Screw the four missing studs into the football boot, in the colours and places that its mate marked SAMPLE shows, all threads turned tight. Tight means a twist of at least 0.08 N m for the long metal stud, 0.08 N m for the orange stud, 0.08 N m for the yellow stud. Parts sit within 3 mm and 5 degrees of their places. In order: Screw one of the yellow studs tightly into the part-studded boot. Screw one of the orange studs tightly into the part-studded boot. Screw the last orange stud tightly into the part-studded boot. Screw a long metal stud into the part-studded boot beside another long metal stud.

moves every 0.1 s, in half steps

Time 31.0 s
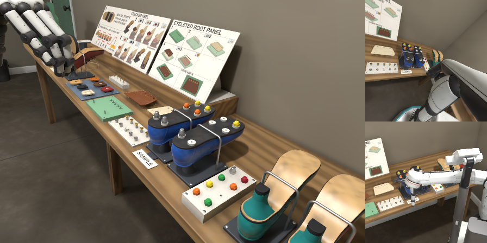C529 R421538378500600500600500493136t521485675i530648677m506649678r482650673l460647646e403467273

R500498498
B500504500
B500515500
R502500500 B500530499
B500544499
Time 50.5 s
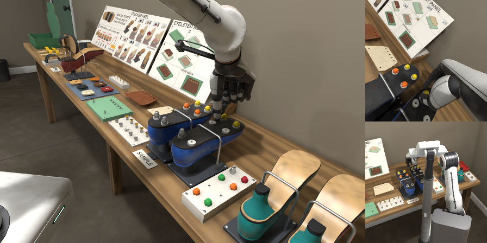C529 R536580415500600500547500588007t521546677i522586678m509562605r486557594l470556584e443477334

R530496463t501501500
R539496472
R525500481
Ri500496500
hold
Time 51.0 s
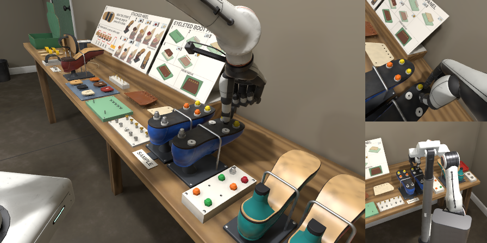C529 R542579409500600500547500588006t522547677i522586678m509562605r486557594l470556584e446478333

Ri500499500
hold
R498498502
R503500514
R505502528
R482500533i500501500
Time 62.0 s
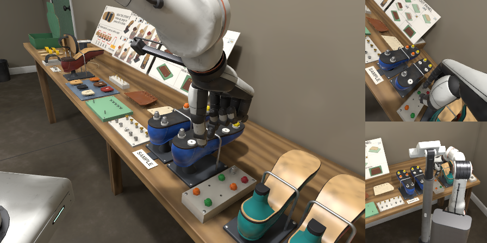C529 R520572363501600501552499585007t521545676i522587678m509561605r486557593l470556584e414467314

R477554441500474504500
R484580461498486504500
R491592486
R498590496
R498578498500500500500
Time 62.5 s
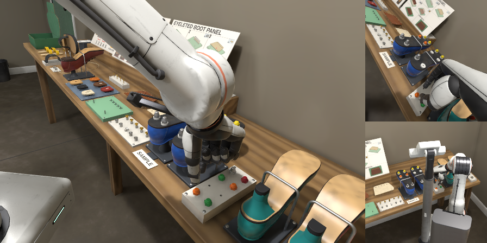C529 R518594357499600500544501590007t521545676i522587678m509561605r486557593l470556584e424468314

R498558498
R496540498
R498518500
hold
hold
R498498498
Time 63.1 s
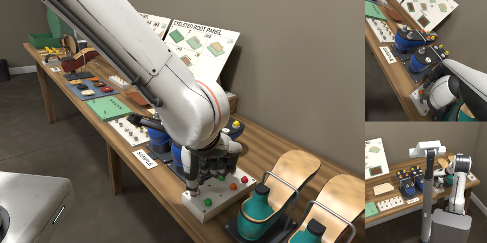C529 R518601357499600500544500590007t521545676i522587678m509561605r486557593l470556584e430470315

hold
R498502498t500502500i500498500
R498510500t500504500i500497500
R498516500i500496500
Rt500503500i500496500
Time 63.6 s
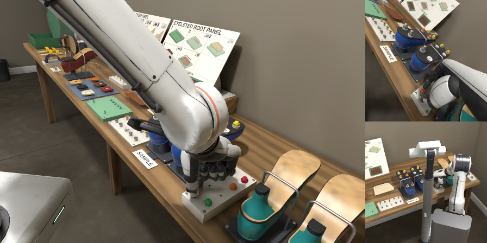C529 R518603357499600500544500590002t521549676i522583678m509561605r486557593l470556584e432470315

R498502498t500503500i501496500
Ri501496500
Rt500500501i500501500
Rt500503499i500495498m500500499l500500499
Rt500505498m500500497r500500497l500500497
Rt500506498i501493498m500500496r500500496
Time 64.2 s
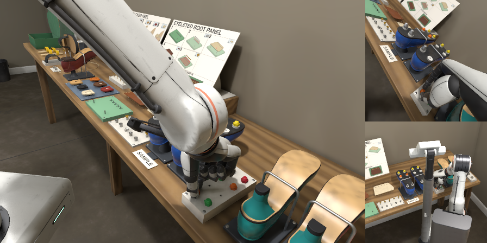C529 R518603357500600500544500590000t522551676i523581678m509562604r486557593l469556583e432470315

R500496500m500500496l501501497
R500492500m500500496r499501497l501501498
R500490498
R500492498t501506499i501496499l500500499
R500492498
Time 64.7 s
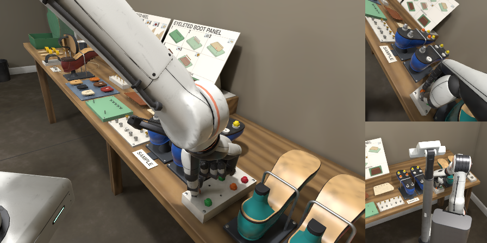C529 R518602357500600500544500590000t521551676i523580678m509562599r486558588l470557580e431470315

R498490500
R498482500
R498470500
R500450498
R500432498
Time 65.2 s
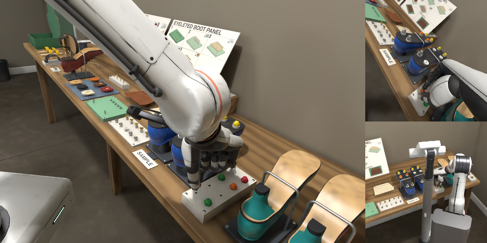C529 R518595357500600500544500590000t522552676i523581678m509562599r486558588l469557580e427469315

R500412498
R500404502500494500500
R503402514500476502500
R508414534500458502500
R515444561498446502500
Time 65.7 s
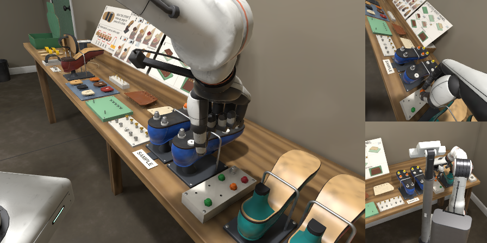C529 R519571360501600500529499596000t522552676i523581678m509562599r486558588l469557580e419468314

R520472585500442502500
R523492597500440504500
R523500599502440504500
R521500599502440502500
R521500597502440500500
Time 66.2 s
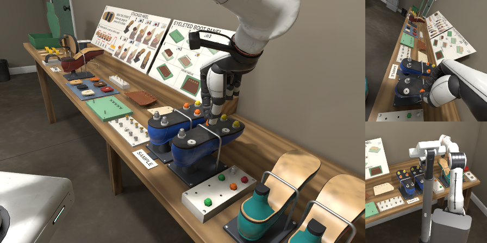C529 R525568385500600499474501596000t522552676i523581678m509562599r486558588l469557580e444475324

R519504595502442500500
R520510587502448502500
R515520569502456502500
R510528545502468500500
R503530522502482500500
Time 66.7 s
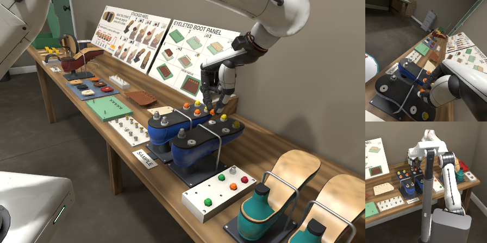C529 R530572405500600499435501576000t522552676i523581678m509562599r486558588l469557580e463492339

R500524508502492500500
R498514500
hold
hold
R500504498
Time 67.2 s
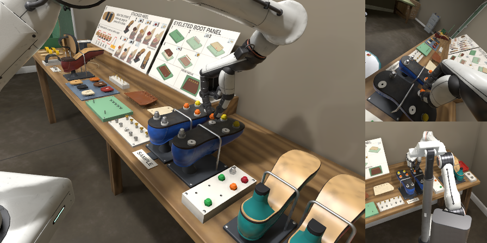C529 R530576407500600500432500573000t522552676i523581678m509562599r486558588l469557580e465494341

R500510498t502505499i500495499m500500499
R498514498
R498510498500506500500
R498504498500536500500t501506498i501494498
R498502498500568498500
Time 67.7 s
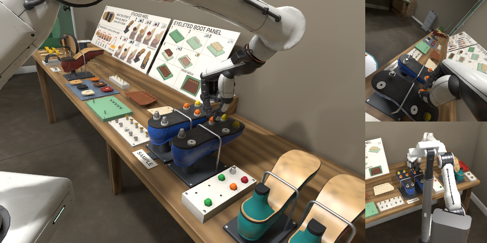C529 R530578407499600499440500580000t523552676i523580678m509562598r486558588l469557580e463492340

R498502498500588498500
R496502498502594498500
R496502496502592496500
R496500496502580496500
R496500498500570496500
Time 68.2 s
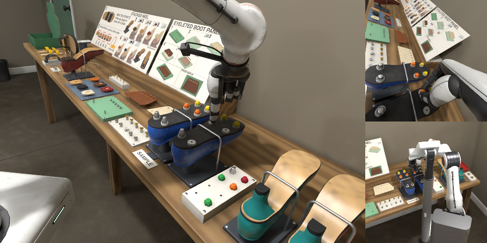C529 R530578407498600500517501599000t522552676i523580678m509562598r486558588l469557580e444477331

R496500498500564496500
R496500498500542496500
R496500498500516496500
hold
R496500498500500498500
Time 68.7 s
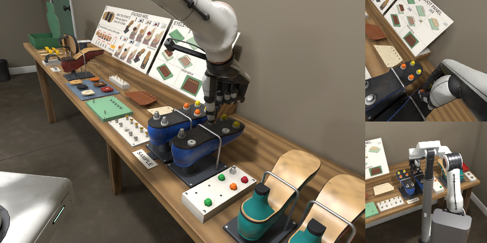C529 R530578407499600500547500588000t522552676i523580678m509562598r486558588l469557580e437473329

Rt502506499i501496499
R498498498t501502500i500498500
R498494498t500499500i500501500
Rt500498500
Ri500502499
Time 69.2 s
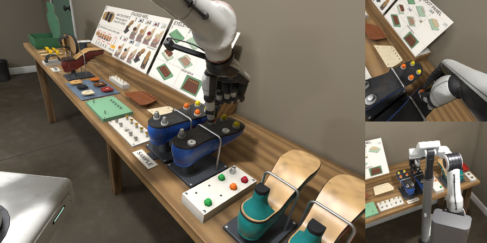C529 R530578407500600500547500588000t521551677i523581678m509562598r486558588l469557580e436473328

Rt500497500
Ri499503500
R500498498i499504501m500500502r500500502l500500501
R512502499t500499500m500500503r500500503l500500502
R524508501t500499500m500499504l501499503
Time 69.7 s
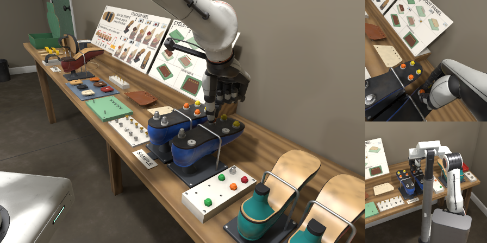C529 R531578407500600500547500588004t521548676i522585678m509562600r486558590l469557581e437473329

R502508510m499500503r500500503l501499503
R467502518i500501500m499500503
R456502506r500500502
R467500484t505503500m500500502
R504496468t503502500
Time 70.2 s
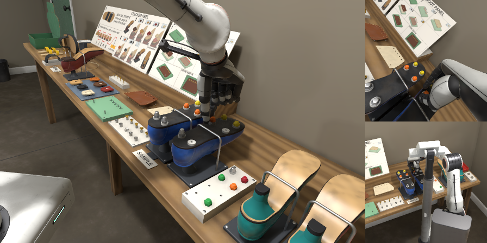C529 R526579408500600500547500588006t521547677i522586678m509562604r486557593l470556584e434472328

R538496468t501500500l500500501
R543502488
R527504511t499500500
R491502530l501500500
R459498530
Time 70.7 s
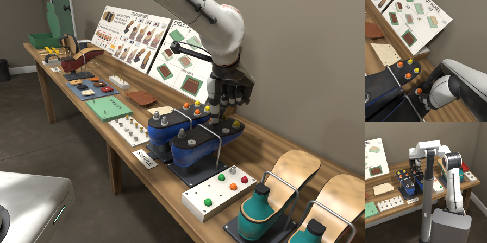C529 R533579407499600500547500588007t519546677i522587678m509562605r486557593l469556585e439474330

R454496508t502501500
R467496484t506504500
R506496468
R538496468t501501500
R543502488t499500500
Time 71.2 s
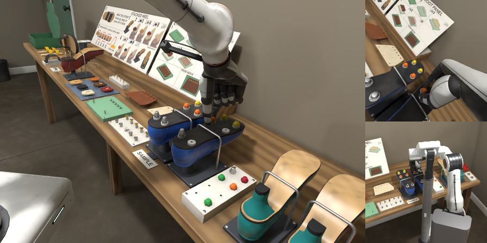C529 R530578405500600500547500588007t522547677i522589679m509562605r486557593l470556584e436473328

R527504511i500497499
R491502530
R459498530
R454496508
R469496484t505505499m500500501
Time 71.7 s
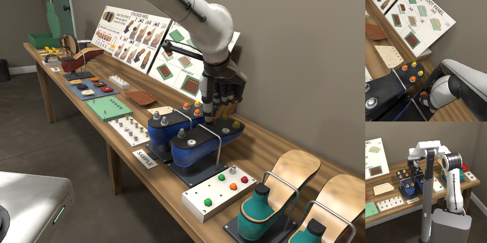C529 R527579409500600500547500588008t520545677i522586678m509562605r486557593l470556584e436473329

R506496468
R536496466
R543500488
R527504511t500499500
R493504530
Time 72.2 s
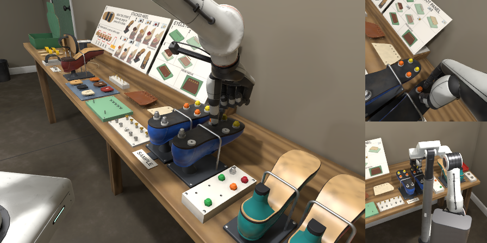C529 R533579406499600500547500588005t522547677i522586678m509562606r486557593l470556584e439474329

R461498530
R453496510
R467496484t505505499
R506496466
R538496466t500501500
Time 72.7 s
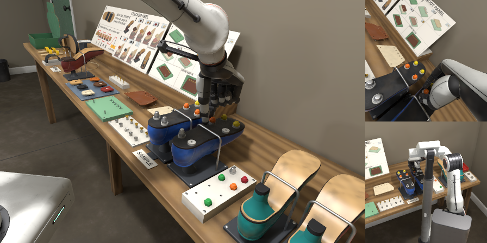C529 R526579407500600500547500588006t522547676i522586678m509562606r486557593l470556584e434472327

R543502488
R527504513
R491502530
R459498530
R454496508
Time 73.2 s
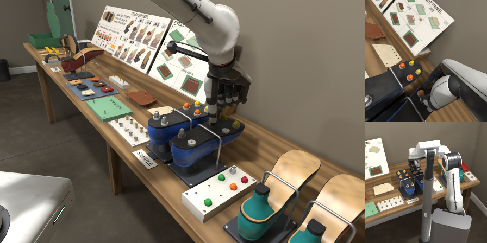C529 R532579408500600500547501588008t517544677i522586678m509562606r486557593l470556584e437474329

R469496484t505504499
R508496468
R538498466
R541502488
R525504511
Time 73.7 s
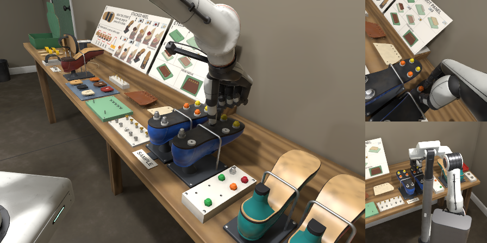C529 R532579404500600500547500588006t522547676i522587678m509562606r486557593l470556584e438473328

R490502532
R461498530
R456496508t502501500
R469496484t505505500
R506496468
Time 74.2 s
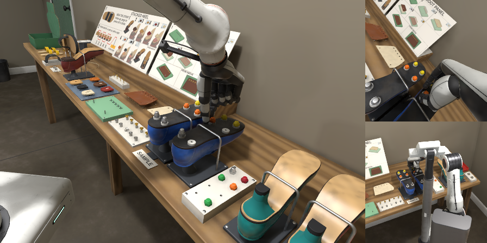C529 R527579408500600500547500588006t521546676i522586678m509562606r486557593l470556584e435472328

R536496466t500501500
R535500476t499500500
R517502485
hold
hold
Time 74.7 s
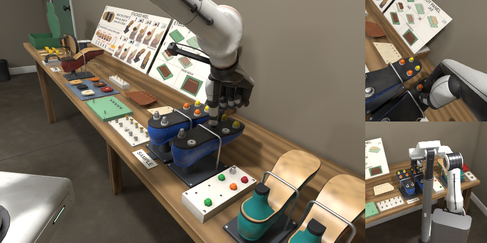C529 R532579403500600500547500588006t521547677i522587678m509562606r486557593l470556584e437473328

R505498514i499498500
R507500528
R482502533i499500500
R457500526i500501500
R456496502
